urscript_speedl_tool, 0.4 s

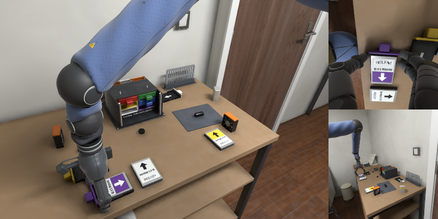R -168 566 396, -1 100 1, -49 -1 87, 84, tips 0 -54 177, 15 52 178, -15 53 178. Base. Camera 1388, 2 56 83, 100 -4 0

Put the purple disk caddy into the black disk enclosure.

speedl(in_tool([0.000, 0.000, 0.000, 0.00, 0.00, 0.00]), a=5)
rq_move(164)
set_thumb([0.000, 0.098, -0.029])
set_index([0.000, -0.079, -0.019])
set_middle([0.000, -0.081, -0.015])
set_base([0.000, 0.000, 0.000])
